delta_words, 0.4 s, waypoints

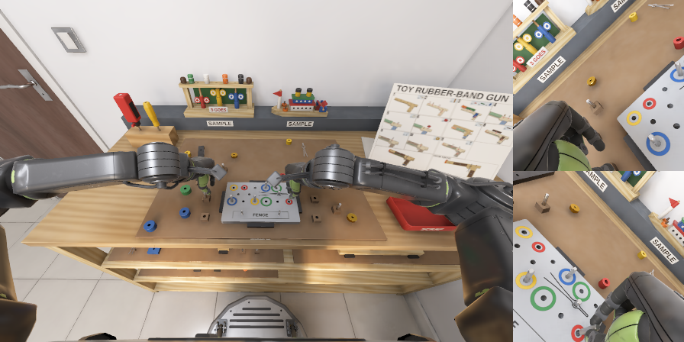R 105 417 312, 1 100 -2, -19 2 98, 0, tips 15 37 124, 16 56 125, 6 45 66, -10 42 58, -22 41 53. L -141 408 327, 1 100 1, -17 1 -99, 8, tips 15 -31 125, 16 -63 125, 6 -44 74, -10 -40 66, -21 -39 59. Base. Head 0 46. Camera 492, 0 72 69, 100 0 0

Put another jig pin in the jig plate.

R left 3 down 7 near 1 ccw 1t501506498i501494498m500500500r500499501l500500500 L left 26 down 12 away 4 tipnear 1 ccw 2 open 1t500499500i500500500m500500499r500500499l500500500 B500500500
